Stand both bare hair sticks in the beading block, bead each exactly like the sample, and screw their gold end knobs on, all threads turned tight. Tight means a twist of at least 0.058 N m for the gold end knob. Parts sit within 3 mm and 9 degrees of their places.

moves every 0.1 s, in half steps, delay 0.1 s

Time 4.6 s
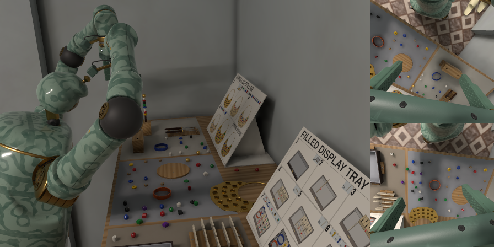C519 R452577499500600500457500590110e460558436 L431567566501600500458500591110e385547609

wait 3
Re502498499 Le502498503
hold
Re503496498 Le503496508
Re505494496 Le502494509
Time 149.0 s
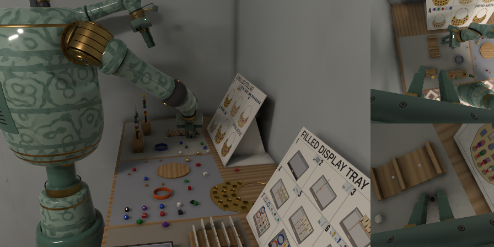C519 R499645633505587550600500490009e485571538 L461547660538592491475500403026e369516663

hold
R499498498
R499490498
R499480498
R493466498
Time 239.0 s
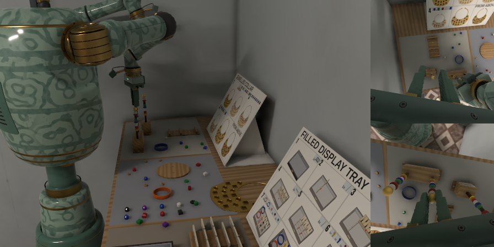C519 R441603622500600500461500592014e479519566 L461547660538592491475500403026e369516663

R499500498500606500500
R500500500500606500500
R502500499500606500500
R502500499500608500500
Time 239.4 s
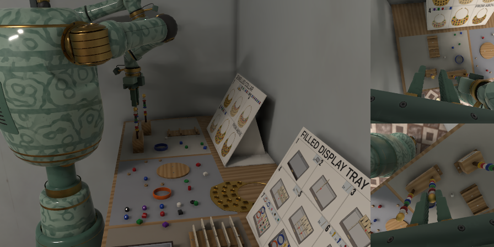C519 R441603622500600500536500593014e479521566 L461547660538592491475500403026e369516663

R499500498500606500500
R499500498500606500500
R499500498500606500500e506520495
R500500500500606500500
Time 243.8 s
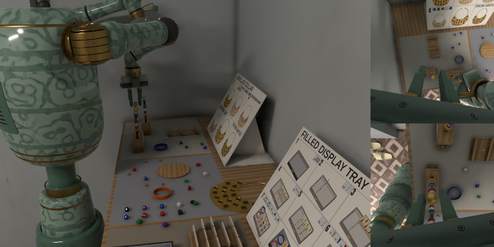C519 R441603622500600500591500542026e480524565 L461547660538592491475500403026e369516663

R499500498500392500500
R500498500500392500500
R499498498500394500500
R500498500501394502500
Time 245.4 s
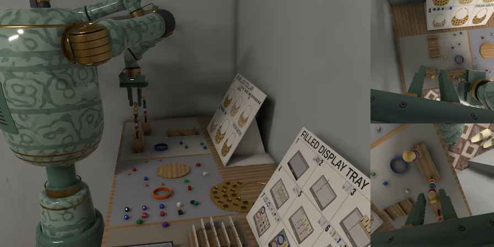C519 R441603622500600500401500513026e478517567 L461547660538592491475500403026e369516663

R500500500500500500481
hold
hold
hold
R499500498500506500500
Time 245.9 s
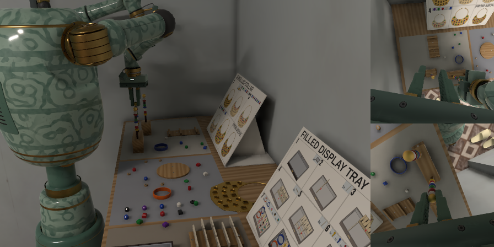C519 R441603622500600500401500513014e478517567 L461547660538592491475500403026e369516663

R499500498500528500500
R499500498499556498500
R502500499500582500500
R502500499500598500500
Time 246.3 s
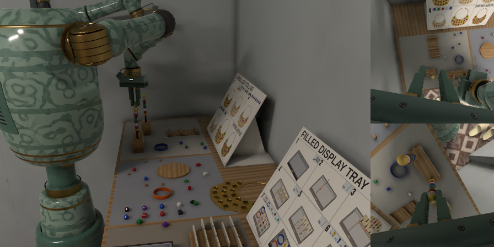C519 R441603622500600500405500532014e478517567 L461547660538592491475500403026e369516663

R499500498500604500500
R499500498500606500500
R499500498500606500500
R500500500500606500500
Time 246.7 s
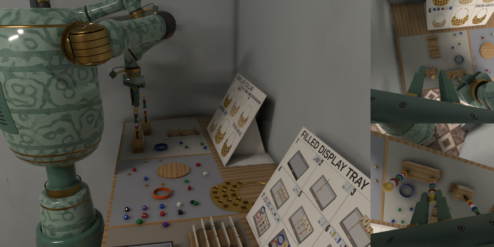C519 R441603622500600500452500588014e478519566 L461547660538592491475500403026e369516663

R500500500500606500500e504518499
R502500499500606500500
R500500497500606500500
R499500498500606500500
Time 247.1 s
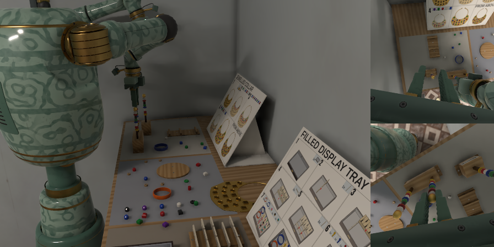C519 R441603622500600500526500596014e479521566 L461547660538592491475500403026e369516663

R499500498500606500500
R500500500500608500500
R500500500500608500500
R500500500500606500500
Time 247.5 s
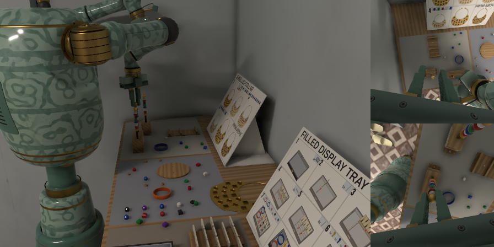C519 R441603622500600500587500550014e480524565 L461547660538592491475500403026e369516663

R499500498500606500500
R499500498500606500500
R500500500500606500500
R500500500500606500500
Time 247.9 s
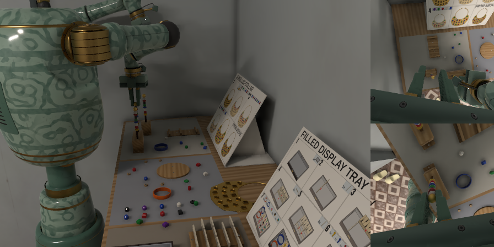C519 R441603622500600500597500475014e481527565 L461547660538592491475500403026e369516663

R500500500500606500500
R499500498500606500500
R499500498500608500500
R499500498500606500500
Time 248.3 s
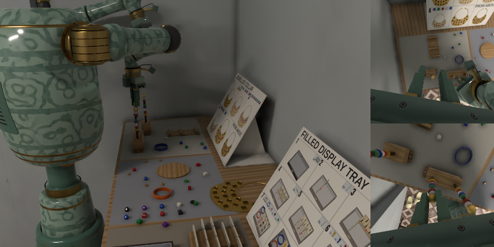C519 R441603622500600500552500415014e482530564 L461547660538592491475500403026e369516663

R500500500500606500500
R500498500500606500500
R500500500500606500500
R500500500500604500500
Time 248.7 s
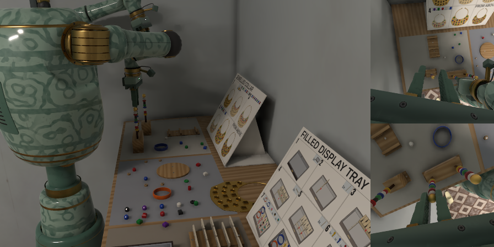C519 R441603622500600500468500405014e482536563 L461547660538592491475500403026e369516663

R499500498500592500500
R499500498500574500500
R500500500500542500500
R500498500500516500500
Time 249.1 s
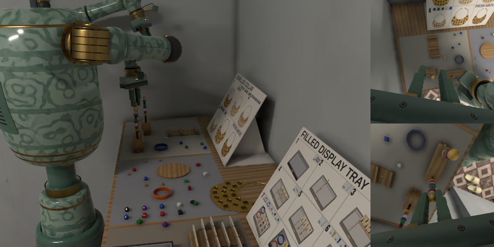C519 R441603622500600500422500437014e482539562 L461547660538592491475500403026e369516663

hold
hold
R499500498500498500511
hold
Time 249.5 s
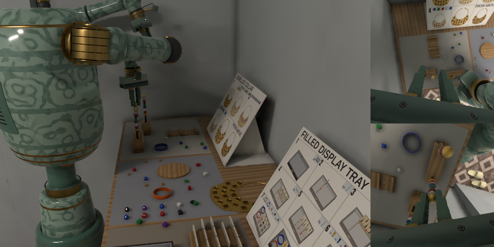C519 R441603622500600500418500443014e482539562 L461547660538592491475500403026e369516663

R500500497500496500500
R500498500500472500500
R500498500500444500500
R499498498500418500500
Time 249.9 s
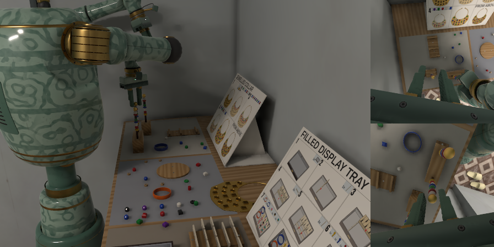C519 R441603622500600500423500436025e482539562 L461547660538592491475500403026e369516663

R499498498500402500500
R500500500500394500500
R500500500500394500500
R500498500500394500500
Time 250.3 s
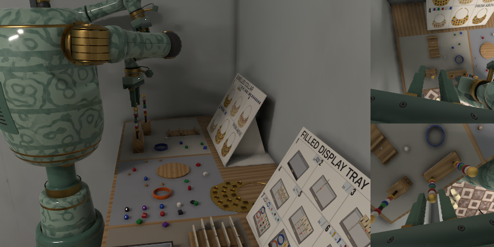C519 R441603622500600500479500402025e482534563 L461547660538592491475500403026e369516663

R499498498500394500500
R499498498500392500500
R499498498501392502500
R500500500500394500500
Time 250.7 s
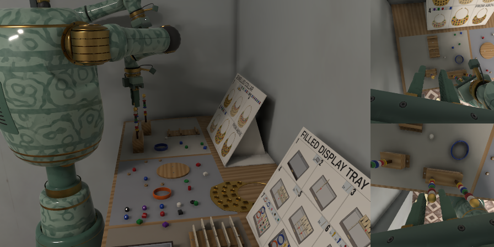C519 R441603622500600500554500416025e481530564 L461547660538592491475500403026e369516663

R500500500500394500500
R500498500500394500500
R499498498500394500500
R499500498500394500500
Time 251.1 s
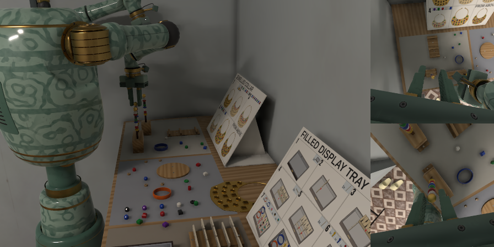C519 R441603622500600500597500477025e481526565 L461547660538592491475500403026e369516663

R499498498501394502500
R500498500500392500500
R500498500500392500500
R500500500500394500500
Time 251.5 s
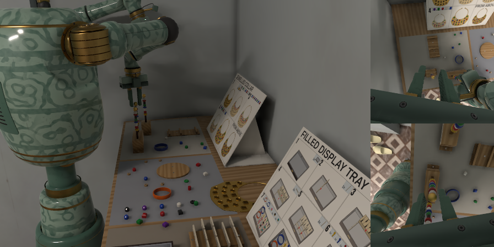C519 R441603622500600500585500552025e480523566 L461547660538592491475500403026e369516663

R499500498500394500500
R500498497500394500500
R499498498500394500500
R500500500500394500500
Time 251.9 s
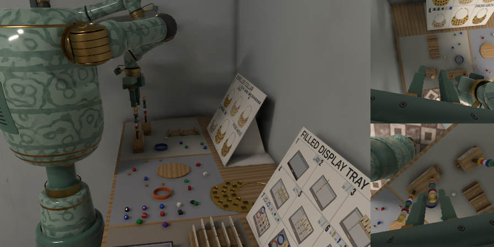C519 R441603622501600500524500597025e479520566 L461547660538592491475500403026e369516663

R500500500500394500500
R500498500500392500500e498498501
R499498498500392500500
R499500498500394500500
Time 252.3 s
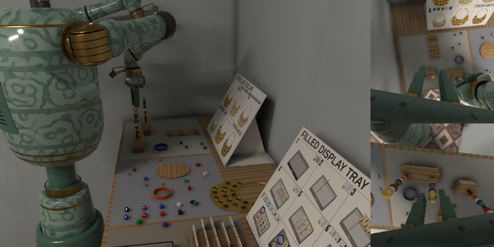C519 R441603622500600501449500586025e478519566 L461547660538592491475500403026e369516663

R499500498500396500500
R500498500500408500500
R500498500500426500500
R499500498500458500500
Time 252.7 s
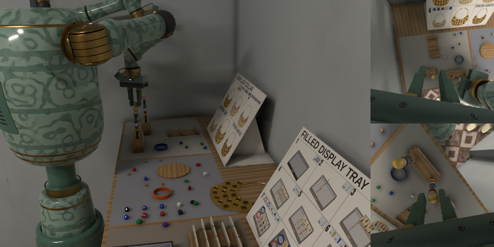C519 R441603622500600501405500530025e478517567 L461547660538592491475500403026e369516663

hold
hold
hold
R500498500499500498482
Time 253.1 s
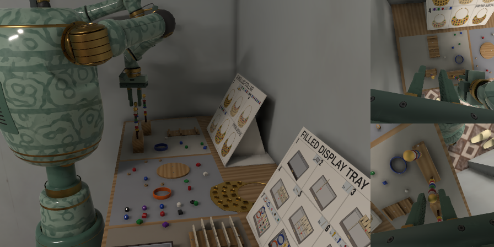C519 R441603622500600501401500511025e478517567 L461547660538592491475500403026e369516663

hold
R500498500500500500500
hold
R500500497500516500500
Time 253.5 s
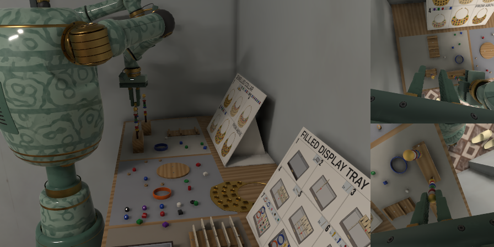C519 R441603622500600500401500511014e477517567 L461547660538592491475500403026e369516663

R499500498500542500500
R499498498500570500500
R500498500500592500500
R500500500500604500500
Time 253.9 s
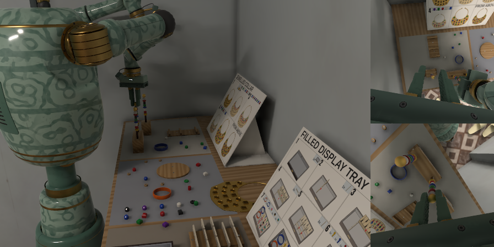C519 R441603622500600500408500538014e478518567 L461547660538592491475500403026e369516663

R500500500500606500500
R499500498500606500500
R499498498500608500500
R500498497500608500500
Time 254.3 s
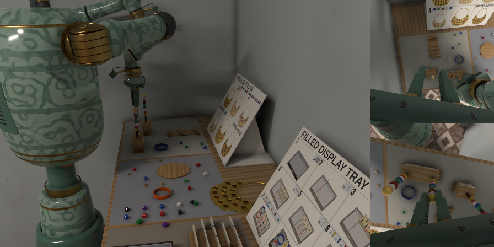C519 R441603622500600500460500592014e478519566 L461547660538592491475500403026e369516663

R502498499500608500500
R500500500500608500500
R499500498500608500500
R499500498500606500500
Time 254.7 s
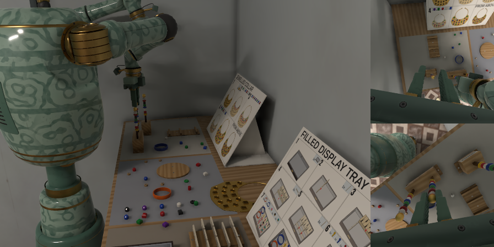C519 R441603622500600500537500593014e479521566 L461547660538592491475500403026e369516663

R500498500500606500500e504518499
R500498500500608500500
R499500498500608500500
R499500498500608500500
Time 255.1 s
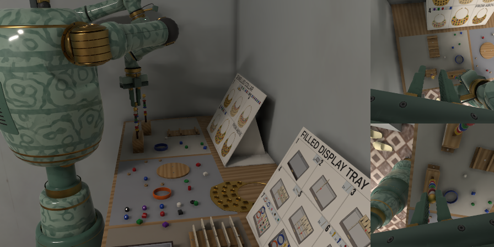C519 R441603622500600500591500541014e480524565 L461548660538592491475500403026e369516663

R499500498499608498500
R500500500500608500500
R500498500500608500500
R502498499500606500500
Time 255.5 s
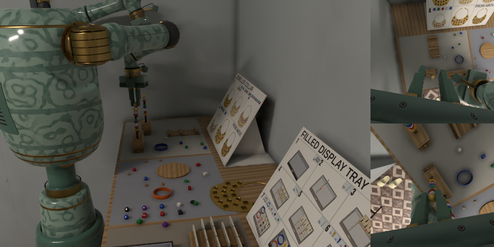C519 R441603622500600500593500464014e481527565 L461547660538592491475500403026e369516663

R499498498500606500500
R499500498500600500500
R499500498500586500500
R500500500500574500500
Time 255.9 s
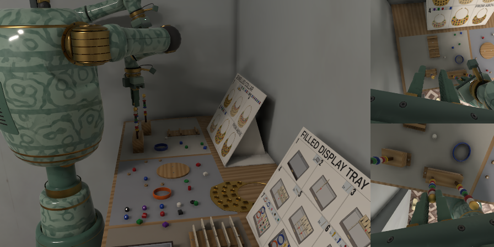C519 R441603622500600500536500407014e482531564 L461547660538592491475500403026e369516663

R500500500500566500500
R500500500500564500500
R499500498500564500500
R499500498500554500500
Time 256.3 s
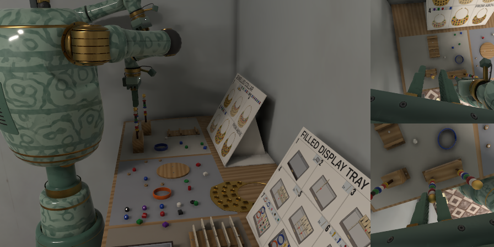C519 R441603622500600500494500400014e482533563 L461547660538592491475500403026e369516663

R499500498500538500500
R500500500500526500500
R500500500500522500500
R500500500500522500500
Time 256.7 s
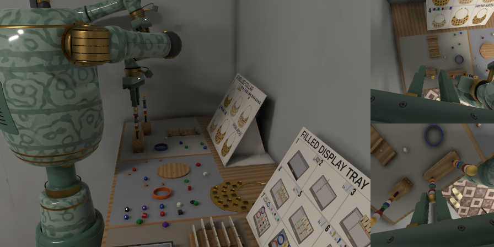C519 R441603622500600500464500407014e482535563 L461547660538592491475500403026e369516663

R499500498500522500500
R499500498500518500500
hold
hold
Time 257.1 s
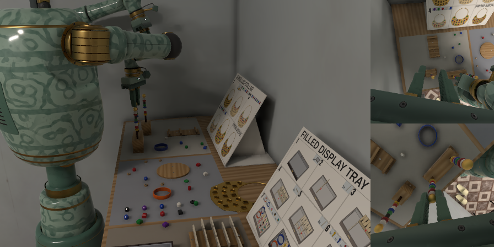C519 R441603622500600500451500413014e482536563 L461547660538592491475500403026e369516663

R500500500500482500500
R500500500500466500512
R500500500500472500500
hold
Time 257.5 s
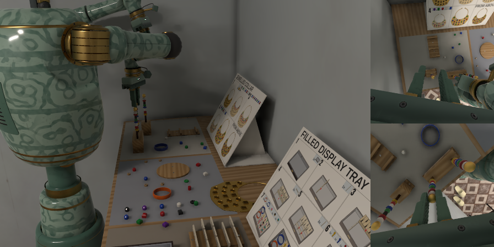C519 R441603622500600500461500408025e482535563 L461547660538592491475500403026e369516663

hold
R499498498
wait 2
R500490500
R502482499
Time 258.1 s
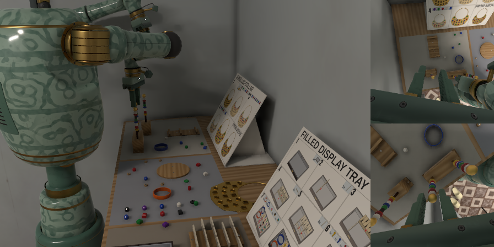C519 R441603622500600500465500406026e482535563 L461547660538592491475500403026e369516663

R506476498
R514476499
R533486497
R552500495
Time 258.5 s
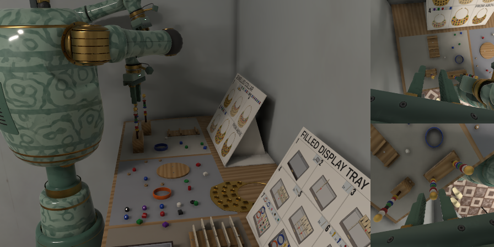C519 R443599622500600500465500406026e484532562 L461547660538592491475500403026e369516663

R573514493
R586522493
R591528493
R586528493
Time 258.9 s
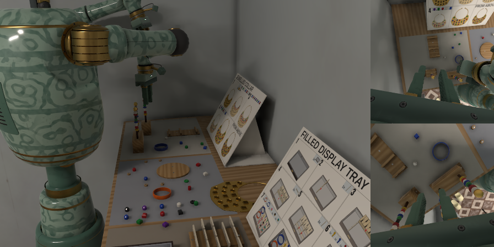C519 R457601621500600500465500406026e489533557 L461547660538592491475500403026e369516663

R573524493
R559520494
R542514495
R526508497
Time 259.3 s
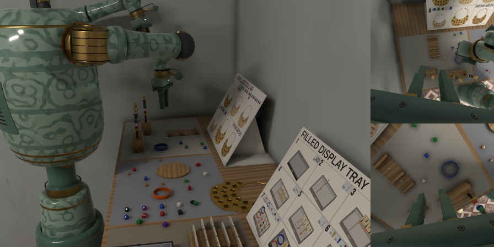C519 R473606620500600500465500406026e493535552 L461547660538592491475500403026e369516663

hold
hold
hold
hold
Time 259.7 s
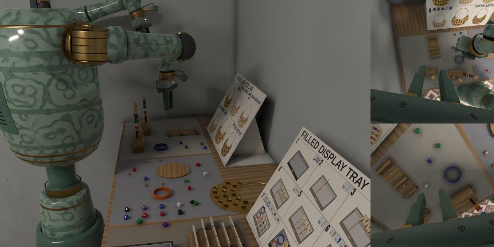C519 R476608620500600500465500406026e494535551 L461547660538592491475500403026e369516663

hold
hold
hold
hold
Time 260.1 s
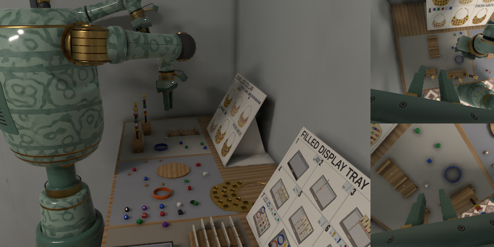C519 R476608620500600500465500406026e494535551 L461547660538592491475500403026e369516663

hold
hold
hold
hold
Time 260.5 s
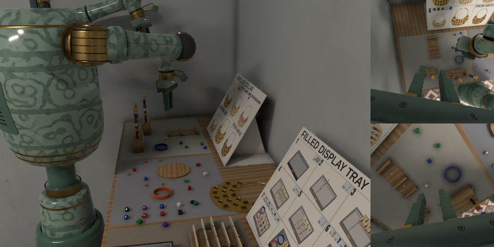C519 R476608620500600500465500406026e494535551 L461547660538592491475500403026e369516663

done
